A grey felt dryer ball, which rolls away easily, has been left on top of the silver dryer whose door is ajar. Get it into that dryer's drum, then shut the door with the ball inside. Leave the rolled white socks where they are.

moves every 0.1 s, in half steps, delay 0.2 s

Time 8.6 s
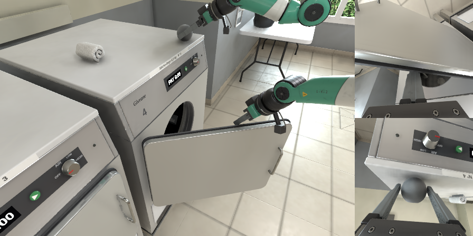C539 R505568472425560529463500407065e608537432 L553622393469584545417500444000e601536323

R500500500500500500490
R500500500500500500490
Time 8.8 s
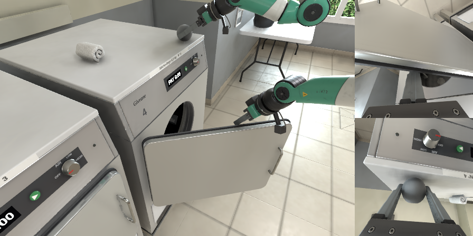C539 R505568472425560529463500407058e607537432 L553622393469584545417500444000e601536323

R500500500500500500490
R500500500500500500490
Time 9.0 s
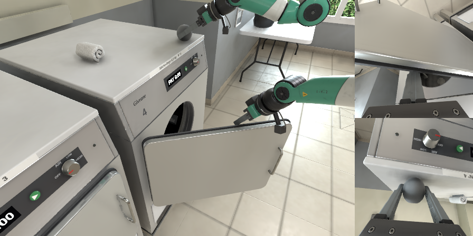C539 R505568472425560529463500407054e607537432 L553622393470584545417500444000e601536323

R500500500500500500490
R500500500500500500490
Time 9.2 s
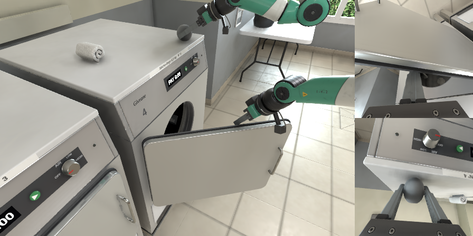C539 R505568472425560529463500407050e607537432 L553622393470584545417500444000e601536323

R500500500500500500490
R500500500500500500490
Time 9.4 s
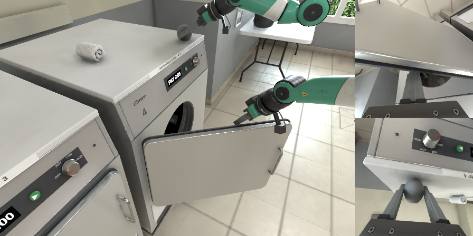C539 R505568472425560529463500407047e607537432 L553622393470584545417500444000e601536323

R500500500500500500490
R502496499500500500490 L500496500
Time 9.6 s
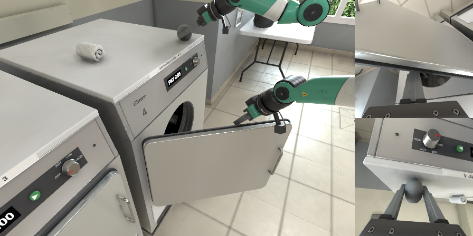C539 R505568472425560529463500407044e607537432 L553622393470584545417500444000e601536323

R507478496503500505490 L500476502503500503500
R515456489504498511490 L499450504509500506500
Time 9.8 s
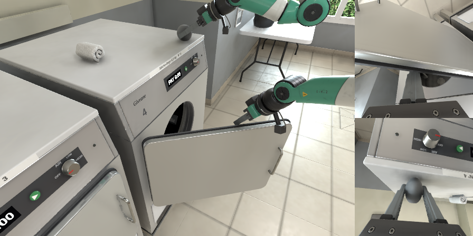C539 R505568472425560529463500407042e607537432 L553622393470584545417500444000e601536323

R524446469505494514490 L496418501514498510500
R532450444504488511500 L494398492518496512500
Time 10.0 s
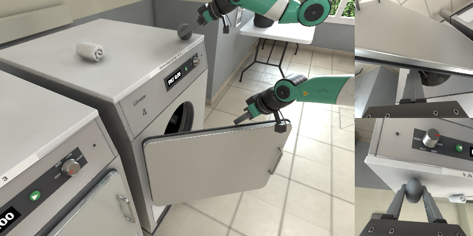C539 R505566472425558530463500407040e608537432 L553620393469583546417500444000e602536322

R536468416504480511500 L485394468517486514500
R541488397503472513500 L477402441517478514500
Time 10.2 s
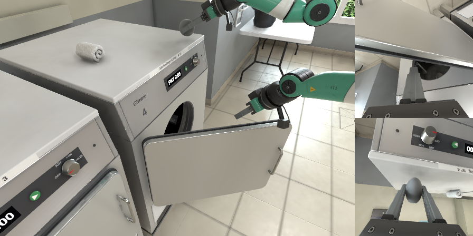C539 R507561469422555529465500406040e611537430 L553612393466580550418500443000e604535319

R546510385504468517500 L469416421515468514500
R550522384504466519500 L468426410513464513500
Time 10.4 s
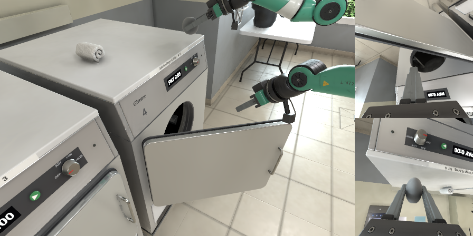C539 R510559464419553526469500405039e617536429 L552605392463577552419500442000e608533314

R554534392502468519500 L468434408511460513500
R554540402502468519500 L468438410511458513500
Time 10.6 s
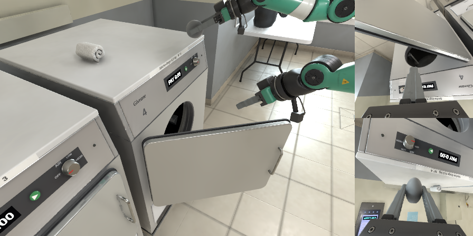C539 R515560451414548517480500402039e625534428 L549596383454572552426500433000e615530310

R548538421500474516500 L467440412509458513500
R537532441499478512500 L467444414509458514500
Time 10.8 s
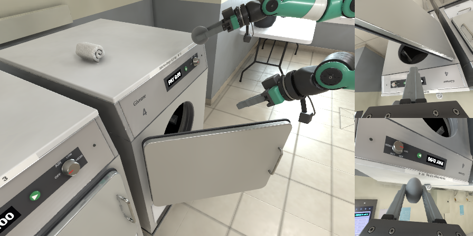C539 R519563442410543509490500401039e634531429 L547590375445569548434500425000e622527308

R523518464 L468446416507458514500
R510508482499494504500 L472450419505460514500
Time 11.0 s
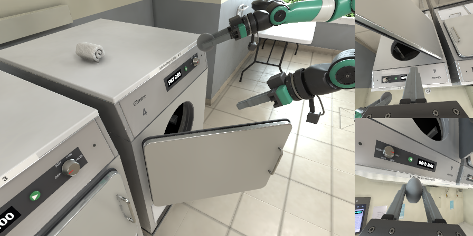C539 R523566435407538502498500400039e639528432 L544585368437565543444500417000e628524308

R503502495 L477456431504466511500
L482466444504472509500
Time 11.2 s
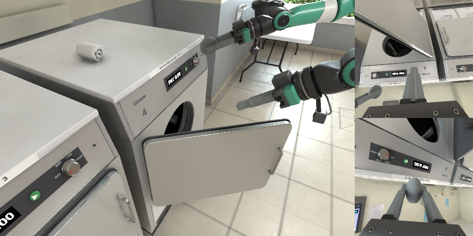C539 R525567433407536499501500400039e641527433 L542581363432562538452500412000e634521311

L488478464503482507500
hold
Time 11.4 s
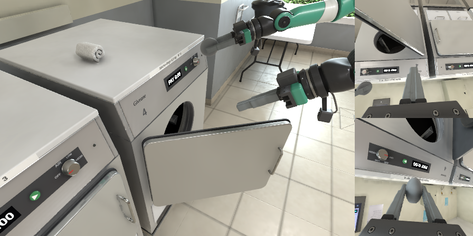C539 R526568432407536498502500400039e642527434 L540576355425559529464500407000e638520314

hold
hold
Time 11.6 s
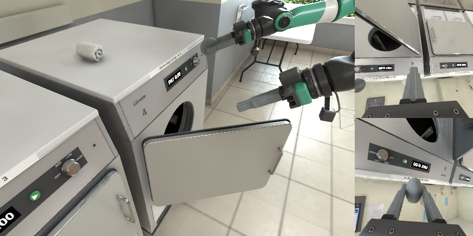C539 R526568432407536498502500400039e642527434 L539574353422557526469500405000e641519317

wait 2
R500502500 L500504500
R500508500e500510500 L500510500e501510504
R500518500e500518500 L500518500e501518504
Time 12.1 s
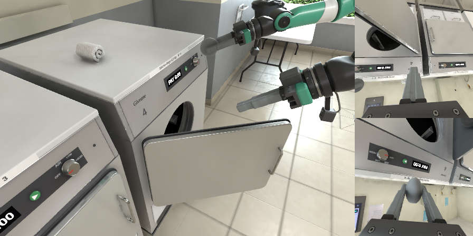C539 R525568432407536498502500400039e642527434 L538574352422557525469500405000e641518318

R500526500e500528500 L500524500e501528504
R500532500e500534500 L500532500e501534502
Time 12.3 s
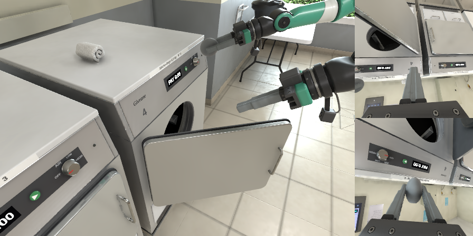C539 R525568432407536498502500400039e642527434 L538575352422557525469500405000e641519318

R500540500e500542500 L500540500e500542500
R500548500e500548500 L500548500e500548500
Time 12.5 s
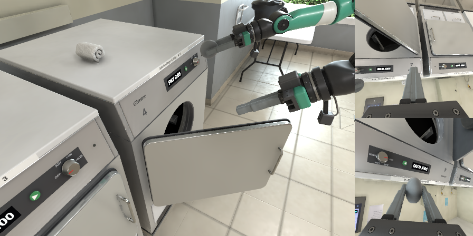C539 R525570432407536498502500400039e642529434 L538577352422557525469500405000e641521318

R500556500e498552500 L500554500e498552500
R500562500e496554499 L500562500e498554501
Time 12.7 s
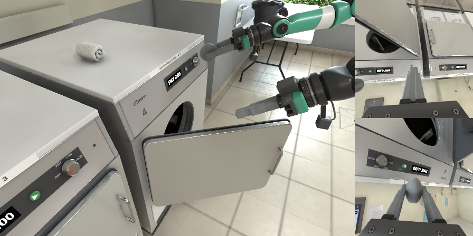C539 R525574432407536498502500400039e642533434 L538580352422557525469500405000e641524318

R500562500e496554499 L500562500e498554501
R500556500e498552500 L500558500e498554501
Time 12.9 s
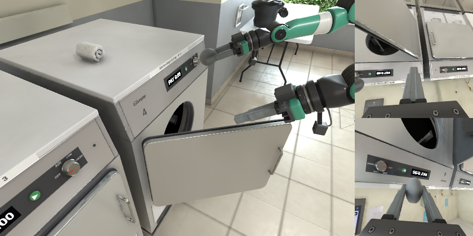C539 R525578432407536498502500400039e641537434 L538585352422557525469500405000e641529318

R500550500e500552500 L500552500e500552500
R500552500e500552500 L500552500e500552500
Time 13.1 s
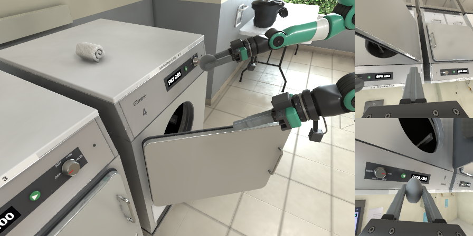C539 R525584432407535498502500400039e641542434 L538591352422557525469500405000e641534318

R500554500e500552500 L500552500e500552500
R500554500e500552500 L500552500e500552500
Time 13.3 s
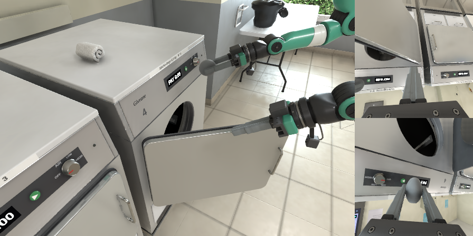C539 R525589432407535498502500400039e641547434 L538595352422557525469500405000e641538318

R500550500e500552500 L500550500e500552500
R500550500e500552500 L500552500e500552500
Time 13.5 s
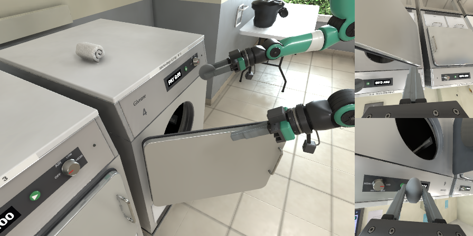C539 R525594432407536498502500400039e641551434 L538600352422557525469500405000e641543318

R500548500e502552500 L500550500e500552500
R500552500e500552500 L500552500e500552500
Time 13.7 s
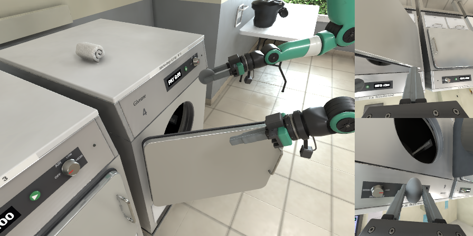C539 R525598432407536498502500400039e641556434 L538605352422557525469500405000e641547318

R500552500e500552500 L500550500e500552500
R500554500e500552500 L500554500e500552500
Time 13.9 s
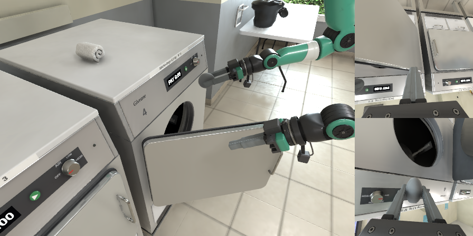C539 R525601432407536498502500400039e641560434 L538608352422557525469500405000e641552318

R500552500e500552500 L500552500e500552500
R500550500e500552500 L500552500e500552500
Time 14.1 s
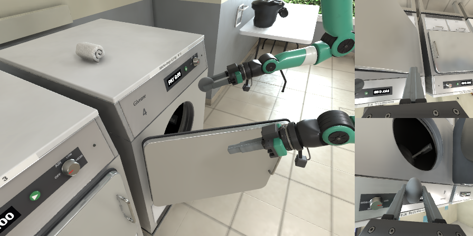C539 R525606432407536498502500400039e641565434 L538613352422557525469500405000e641556318

R500552500e500552500 L500552500e500552500
R500552500e500552500 L500552500e500552500
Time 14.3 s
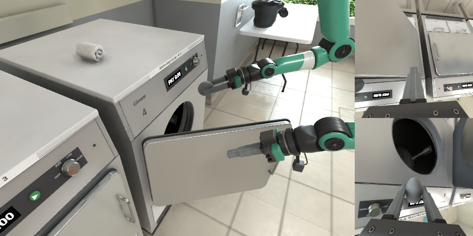C539 R525611432407536498502500400039e641569434 L538617352422557525469500405000e641561318

R500552500e500552500 L500552500e500552500
R500550500e500552500 L500550500e500552500
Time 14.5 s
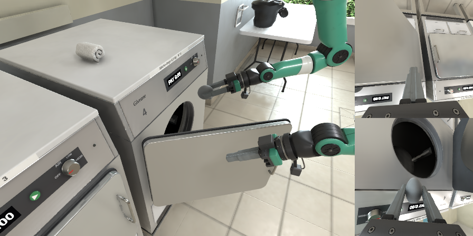C539 R525616432407536498502500400039e641574434 L538623352422557525469500405000e641566318

R500552500e500552500 L500552500e500552500
R500552500e500552500 L500552500e500552500
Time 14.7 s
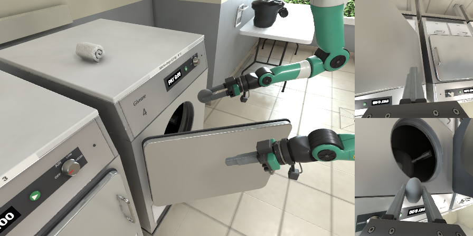C539 R525621432407536498502500400039e641579434 L538628352422557525469500405000e641570318

R500550500e500550500 L500550500e500552500
R500550500e500550500 L500550500e500552500
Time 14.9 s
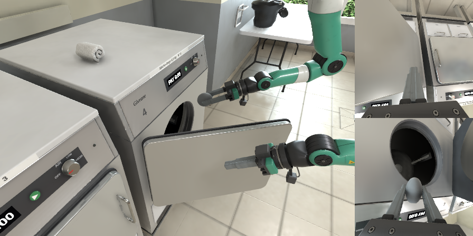C539 R525625432407536498502500400039e641583434 L538632352422557525469500405000e641575318

R500550500e500550500 L500550500e500550500
R500552500e500550500 L500552500e500550500
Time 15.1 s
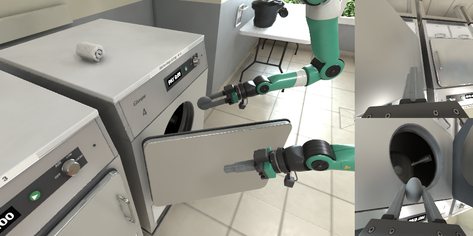C539 R525630432407536498502500400039e641588434 L538637352422557525469500405000e641579318

R500548500e500550500 L500548500e500550500
R500548500e500550500 L500550500e500550500
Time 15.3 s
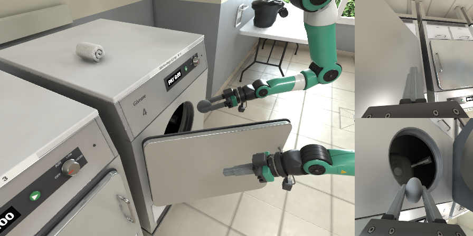C539 R525634432407536498502500400039e641592434 L538641352422557525469500405000e641584318

R500550500e500550500 L500550500e500550500
R500550500e500550500 L500550500e500550500
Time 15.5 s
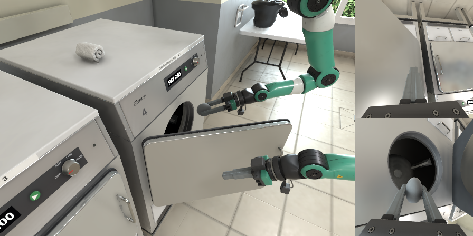C539 R525639432407536498502500400039e641596434 L538645352422557525469500405000e641588318

R500552500e500550500 L500550500e500550500
R500548500e500550500 L500548500e500550500
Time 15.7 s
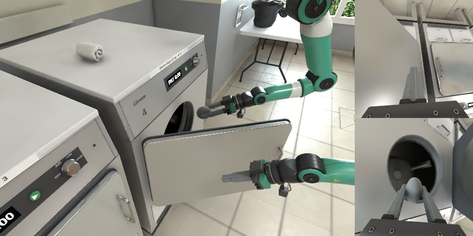C539 R525643432407536498502500400039e641601434 L538650352422557525469500405000e641592318

R500548500e500550500 L500550500e500550500
R500550500e500550500 L500550500e500550500
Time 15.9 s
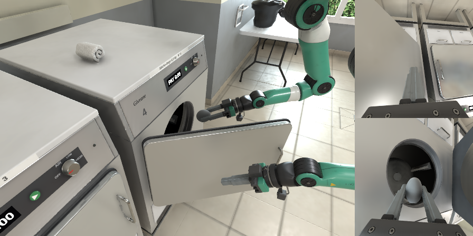C539 R525647432407536498502500400039e641605434 L538654352422557525469500405000e641597318

R500550500e500550500 L500550500e500550500
R500550500e500550500 L500550500e500550500
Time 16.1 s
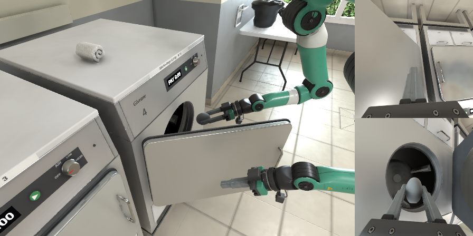C539 R525652432407536498502500400039e641610434 L538658352422557525469500405000e641601318

R500548500e500550500 L500548500e500550500
R500546500e502550499 L500546500e500550498
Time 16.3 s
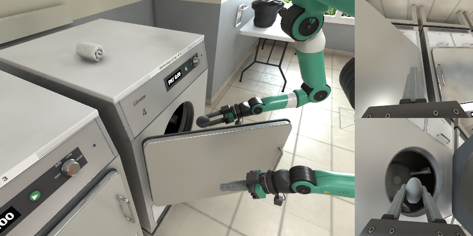C539 R525656432407536498502500400039e641614434 L538663352422557525469500405000e641606318

R500540500e504550499 L500540500e502548499
R500532500e504542499 L500534500e502542499
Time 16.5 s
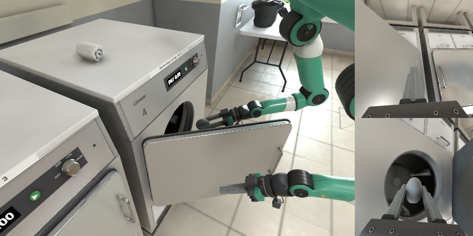C539 R525659432407536498502500400039e641618434 L538666352422557525469500405000e641610318

R500524500e502530499 L500524500e502530500
R500516500e500518500 L500516500e500518500
